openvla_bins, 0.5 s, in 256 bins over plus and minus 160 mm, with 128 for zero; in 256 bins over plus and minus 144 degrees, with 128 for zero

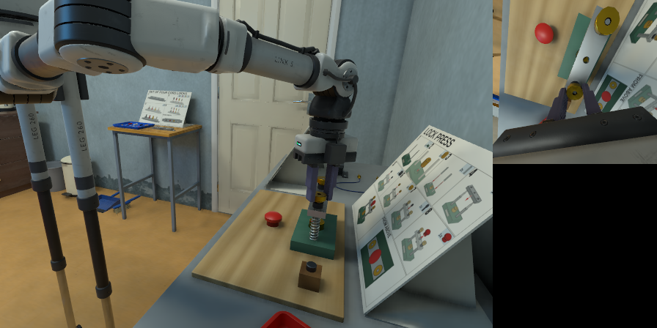R 149 62 537, -3 96 29, 97 -4 26, 28. Base. Camera 352, 4 -95 -29

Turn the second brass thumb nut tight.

129 128 128 127 150 135 101 128 128 128
